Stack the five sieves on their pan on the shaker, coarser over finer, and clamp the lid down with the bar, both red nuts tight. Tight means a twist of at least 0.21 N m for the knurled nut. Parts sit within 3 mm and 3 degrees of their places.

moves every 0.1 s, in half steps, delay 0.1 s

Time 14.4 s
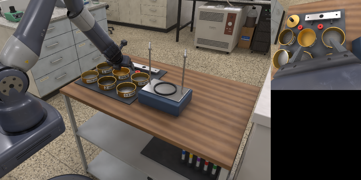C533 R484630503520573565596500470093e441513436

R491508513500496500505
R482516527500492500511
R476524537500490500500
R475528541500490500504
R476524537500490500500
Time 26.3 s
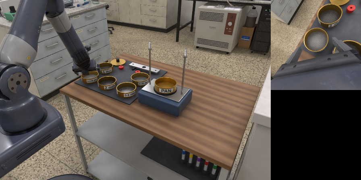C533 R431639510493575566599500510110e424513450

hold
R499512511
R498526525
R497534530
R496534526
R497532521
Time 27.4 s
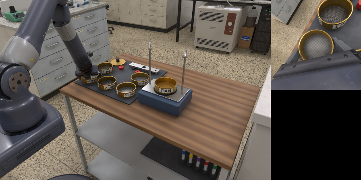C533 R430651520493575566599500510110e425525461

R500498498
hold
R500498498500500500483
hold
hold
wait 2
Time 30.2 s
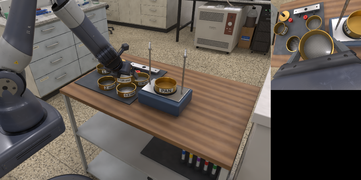C533 R492620462528575560591500458103e439501412

R581488437500518500500
R584490440500516500500
R584494442500514500500
R583494446500514500500
R572494468500510498500
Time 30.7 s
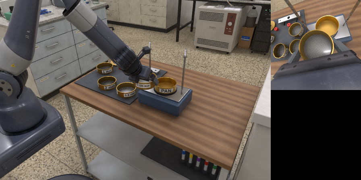C533 R515618446536575556584501445103e446504404

R561494489498508499500
R540498502
R525498508
R512498507
R505498505
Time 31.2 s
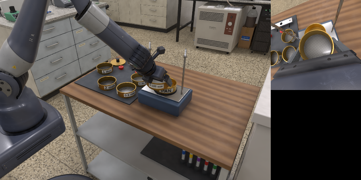C533 R526618445538576553582500442103e451507404

R500496502502500500500
hold
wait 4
R498500500
hold
hold
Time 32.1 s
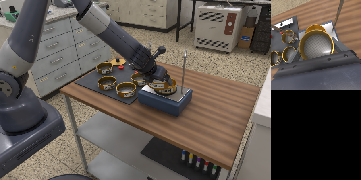C533 R526618446538575554582500442103e451507404

hold
R513500517
R526502537
R533504551
R534504553
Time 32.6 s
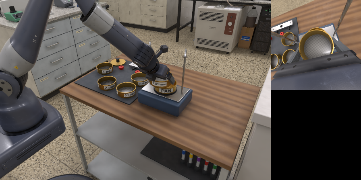C533 R531618453538575554582500442103e454510408

R527516541
R516526525
R507524511
R500518502
R500514498
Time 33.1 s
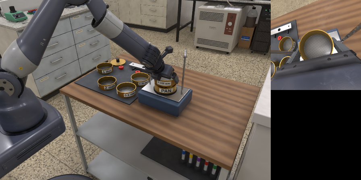C533 R535624459538575554582500442103e459516412

R498512499
R498506499
hold
hold
R498502500500500500510
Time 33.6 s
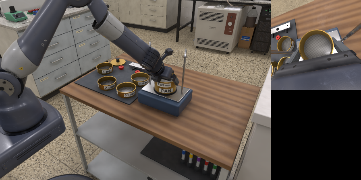C533 R535626459538575554582500442103e460517412

R498500500
hold
hold
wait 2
R490482484
R478464468
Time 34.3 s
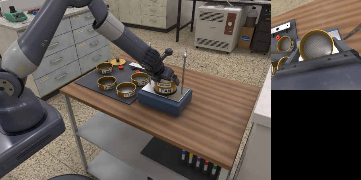C533 R535626459538575554582500442110e459516412

R463454450
R450454440
R434464450
R417478473500498502500
R410502510
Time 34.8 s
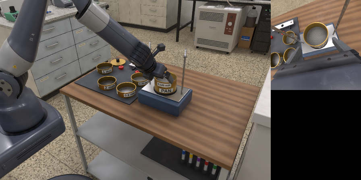C533 R522615447539575554582500442110e445503404

R409520541500496500500
R417530558
R426532566502496500500
R443534578502496500500
R462532588502496500500
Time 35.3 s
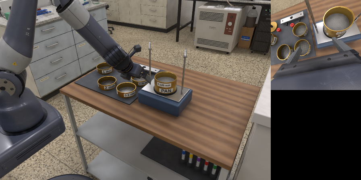C533 R499621460537574556583500445110e441503414

R482530595502496500500
R500528599502496500500
R511528600502494500500
R517528595
R517532576502498500500
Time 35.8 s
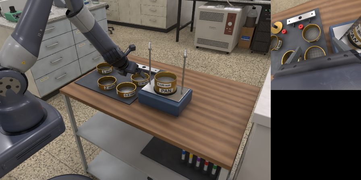C533 R498630487535574558586500448110e445513431

R515536554502498500500
R512530530
R507522513
R505512505
R502506501
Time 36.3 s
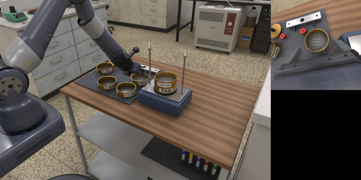C533 R501638499534573559586500449110e449521438

hold
hold
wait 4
R501498498
hold
R500498498
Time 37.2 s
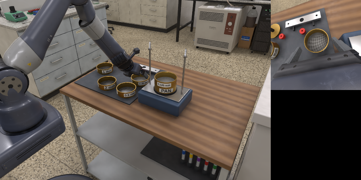C533 R501639499534573559586500449110e449521438

hold
R500500500
R506512509
R511524518
R511532520
R511532520
